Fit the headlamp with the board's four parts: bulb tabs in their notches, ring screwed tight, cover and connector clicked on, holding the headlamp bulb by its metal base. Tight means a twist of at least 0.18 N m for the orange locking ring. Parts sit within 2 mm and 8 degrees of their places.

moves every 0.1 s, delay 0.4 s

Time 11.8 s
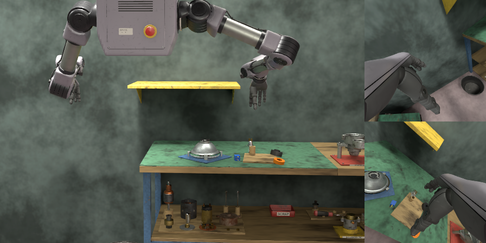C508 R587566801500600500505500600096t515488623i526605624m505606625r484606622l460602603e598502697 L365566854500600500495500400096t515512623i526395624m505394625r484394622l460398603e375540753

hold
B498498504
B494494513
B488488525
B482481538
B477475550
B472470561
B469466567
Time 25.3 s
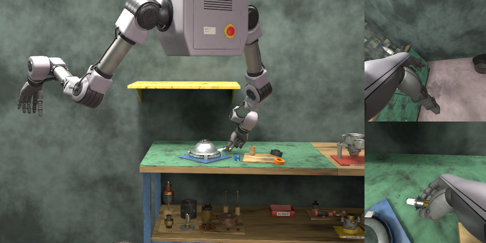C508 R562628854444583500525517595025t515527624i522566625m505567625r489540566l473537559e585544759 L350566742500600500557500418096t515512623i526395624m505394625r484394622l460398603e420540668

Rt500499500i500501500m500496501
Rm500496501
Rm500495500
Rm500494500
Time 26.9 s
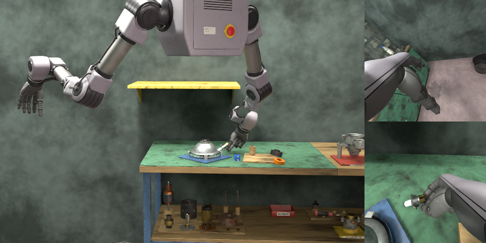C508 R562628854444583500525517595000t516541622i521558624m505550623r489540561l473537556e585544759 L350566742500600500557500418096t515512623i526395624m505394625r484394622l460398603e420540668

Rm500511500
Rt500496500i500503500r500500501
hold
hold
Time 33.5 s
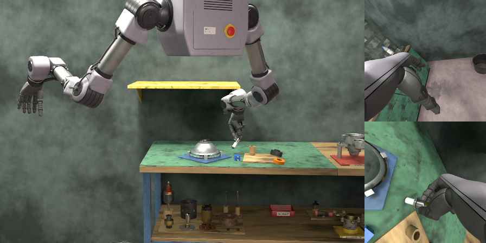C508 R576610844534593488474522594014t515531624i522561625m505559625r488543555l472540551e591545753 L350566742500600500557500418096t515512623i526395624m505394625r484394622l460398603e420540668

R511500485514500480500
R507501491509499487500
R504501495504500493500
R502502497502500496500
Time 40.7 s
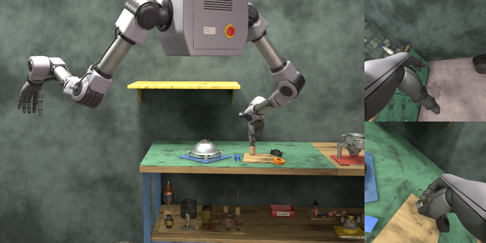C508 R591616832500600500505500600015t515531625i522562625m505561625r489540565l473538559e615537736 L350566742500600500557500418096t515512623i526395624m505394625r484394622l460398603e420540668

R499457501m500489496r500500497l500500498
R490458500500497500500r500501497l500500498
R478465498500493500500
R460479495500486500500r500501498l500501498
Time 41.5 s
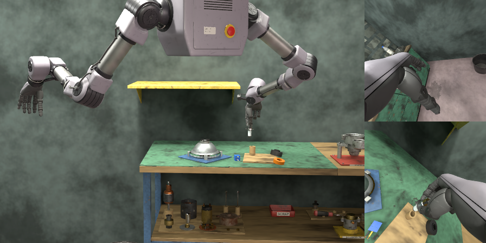C508 R585592832500600501498499600013t515532624i522561625m505561625r488541558l473538554e629519742 L350566742500600500557500418096t515512623i526395624m505394625r484394622l460398603e420540668

R439500495500478501500
R441500495500479500500r500501499l500501499
R448501495500481500500
R462500496500486500500
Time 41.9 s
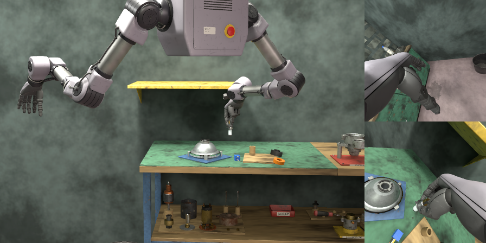C508 R559592829500600501468499595013t515532624i522561625m505561625r488542557l473539552e615535738 L350566742500600500557500418096t515512623i526395624m505394625r484394622l460398603e420540668

R478500498500492500500
R488500499500496500500
R494501499500498500500
R498500500500499500500
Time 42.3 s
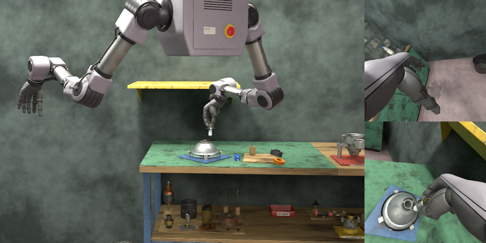C508 R535592827500600500442500581013t515532624i522561625m505561625r488543556l472540551e593549737 L350566742500600500557500418096t515512623i526395624m505394625r484394622l460398603e420540668

hold
hold
hold
hold
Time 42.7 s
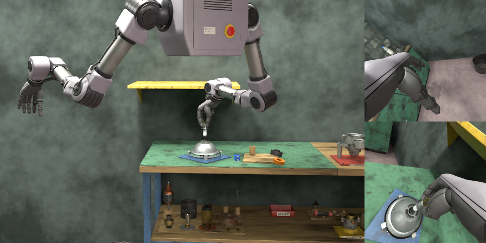C508 R531592826500600500437500578013t515532624i522561625m505561625r488543555l472540551e586551737 L350566742500600500557500418096t515512623i526395624m505394625r484394622l460398603e420540668

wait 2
R501510498502498500500
R501520497503497501500
R501526496
R500526499501500500500
R500522500
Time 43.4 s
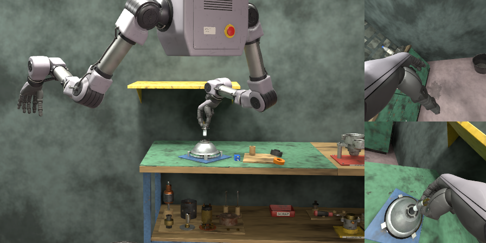C508 R531592826500600500437500578013t515532624i522561625m505561625r488543555l472540551e586551738 L350566742500600500557500418096t515512623i526395624m505394625r484394622l460398603e420540668

R500515500
R500510500
R500507500
R500504500
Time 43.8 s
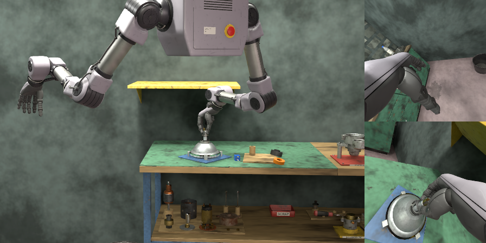C508 R531602825499600503435497576013t515532624i522561625m505561625r488543555l472540551e585552734 L350566742500600500557500418096t515512623i526395624m505394625r484394622l460398603e420540668

hold
hold
hold
Rt501510497i500495498m500494497
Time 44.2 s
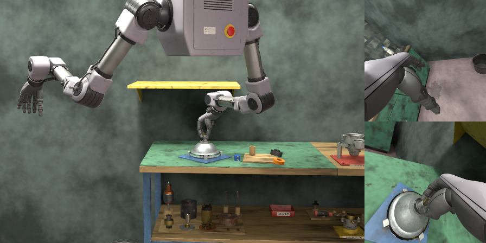C508 R531607826500600504435497576013t515532624i522561625m505561625r488543555l472540551e583553734 L350566742500600500557500418096t515512623i526395624m505394625r484394622l460398603e420540668

R500499500t499500500i500499500m500499500
Rt500499500i500501500m500501500
hold
Rt500500499i500501500m500501500
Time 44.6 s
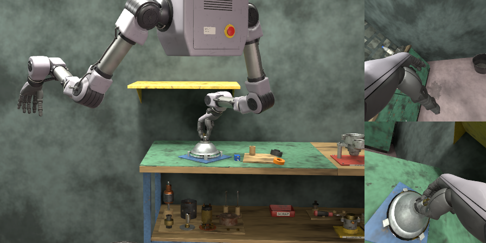C508 R531607826500600504435497576013t515532624i522561625m505561625r488543555l472540551e583553734 L350566742500600500557500418096t515512623i526395624m505394625r484394622l460398603e420540668

R500498500t500499500i500501500m500501500
R500488500t500496500i500505500m500505500r500500501
R502477499t500498500i500502500m500503499r500499503l500499502
R508468497501497500500t500496500i500504500m500505500r500498504l500498504
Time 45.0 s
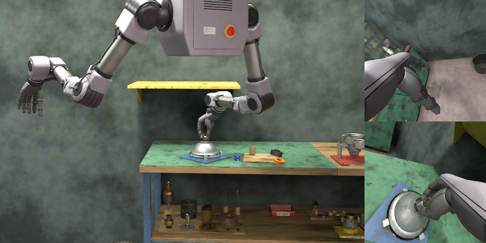C508 R531607825500600503435497576017t515530624i522563625m505563626r488543555l472540551e583553734 L350566742500600500557500418096t515512623i526395624m505394625r484394622l460398603e420540668

R516468493501494500500t500494500i501506500m500506500r500499505l501498505
R532483487502488500500t500491500i501510500m500509500r500499505l500499505
R547502482502482499500t500489500i501511500m500510500r500499505l500499504
R557513478503479499500t500488500i501511500m500511500r500499504l500500503
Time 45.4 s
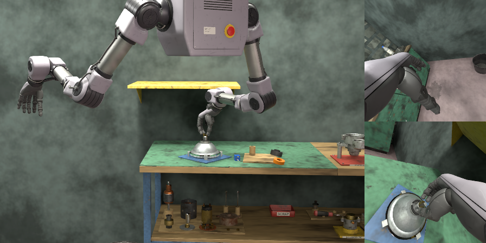C508 R531600825499600504435497576023t515527624i522566625m505566625r488542557l472539552e585552734 L350566742500600500557500418096t515512623i526395624m505394625r484394622l460398603e420540668

R556516479503479500500t500488500i501511500m500511500r500499503
R557518478503478500500t500491500i501509500m500509500l500500501
R556518479503479500500
R546514483502483501500i500502500
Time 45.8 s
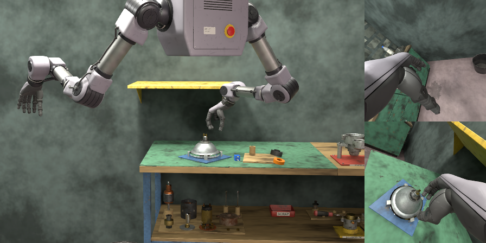C508 R547596819500600507421495561045t515517624i523577625m505577625r489541564l473538558e608541735 L350566742500600500557500418096t515512623i526395624m505394625r484394622l460398603e420540669

R535510488501487501500
R529509490501489500500
R529509489501489500500
R533510487501488500500
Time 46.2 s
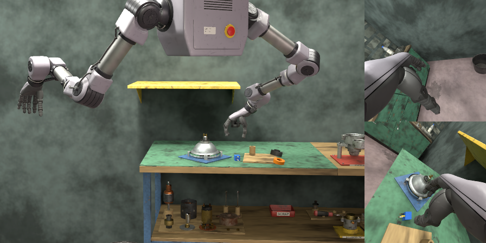C508 R570603811497599512406493534065t515507624i524587625m505587625r489540566l473538559e632515742 L350566742500600500557500418096t515512623i526395624m505394625r484394622l460398603e420540668

R537511486502486501500
R541512484502484501500
R547514481502481502500
R552516480502480502500
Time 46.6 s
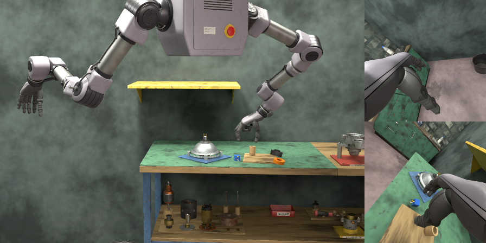C508 R583607806494599513402492518066t515506624i524587625m505587625r489540566l473538559e636500751 L350566742500600500557500418096t515512623i526395624m505394625r484394622l460398603e420540668

R552516480502480502500
R544514482502483501500
R531511486501488501500
R518507491500493500500
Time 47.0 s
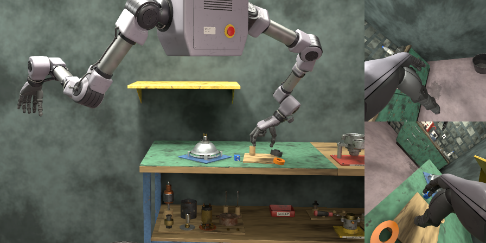C508 R601612799489598515401490493066t515506624i524587625m505587625r489540566l473538559e636500752 L350566742500600500557500418096t515512623i526395624m505394625r484394622l460398603e420540668

R509504496499496500500
R505502498
R502501500500499500500
hold
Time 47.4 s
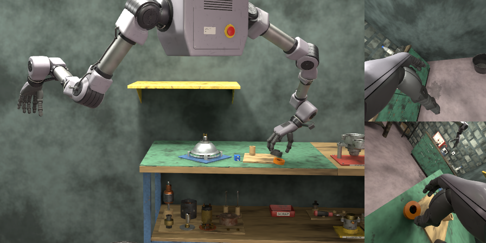C508 R617617793483597515405488472066t515506624i524587625m505587625r489540566l473538559e633509749 L350566742500600500557500418096t515512623i526395624m505394625r484394622l460398603e420540668

hold
R498504502496506497500
R496510503493511494500
R494517504493513494500
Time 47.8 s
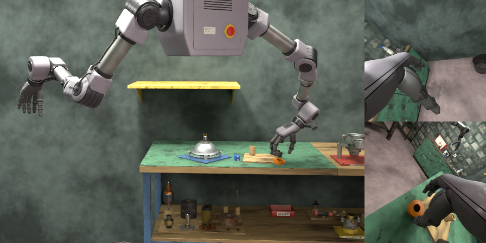C508 R619618792483597515406488469066t515506624i524587625m505587625r489540566l473538559e632511749 L350566742500600500557500418096t515512623i526395624m505394625r484394622l460398603e420540668

R494522504494511496500t500503500i500499500m500498500
R496521503496506498500t500506500i500495500m500495500
R497517502
R499509501500500499500t500505500i500495500m500495500
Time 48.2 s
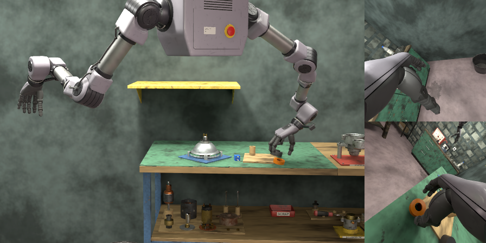C508 R619621793489599510403491479066t515506624i524587625m505587625r489540566l473538559e631512749 L350566742500600500557500418096t515512623i526395624m505394625r484394622l460398603e420540668

Rt500504500i500495500m500495500
Rt500504500i500495500m500495500
Rt500504500i500495500m500495500
Rt500504500i500495500m500495500
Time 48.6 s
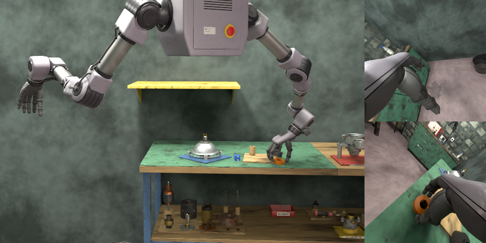C508 R617629794492600506401493487056t515511624i524583625m505583626r489540566l473538559e625521749 L350566742500600500557500418096t515512623i526395624m505394625r484394622l460398603e420540668

Rt500499500i500498500m500499500
Rt501508499i500497499m500496499r500500499l500500499
Rt501518498i499493499m500492498r500500497l500500498
Rt502525495i499490498m500489497l500500497
Rt502523495i499489498r500500497
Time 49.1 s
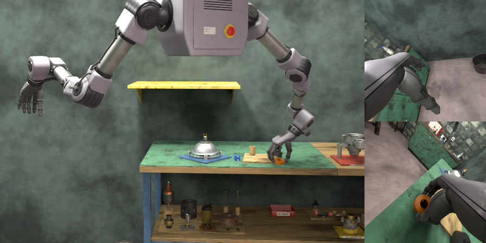C508 R617629794493600506401494487048t515515624i523577626m505578626r489540566l473538559e624522749 L350566742500600500557500418096t515512623i526395624m505394625r484394622l460398603e420540668

Rt502524495i499487498m500487497r500500497l500500498
Rt501523495l500500498
R500498500r500500497l500500498
R500489500
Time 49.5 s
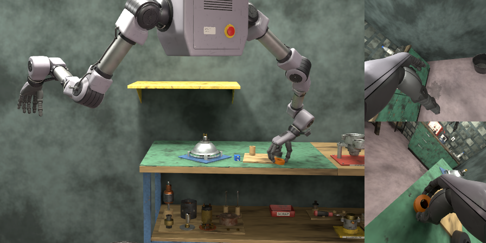C508 R617629794493600506401494487045t515517624i523577625m505578625r489540563l473538557e625522749 L350566742500600500557500418096t515512623i526395624m505394625r484394622l460398603e420540668

R497480502t502523495r500501497l500501498
R484476507499501499500
R466478513498502498500
R453480517498502498500i499488498r500501499l500501498
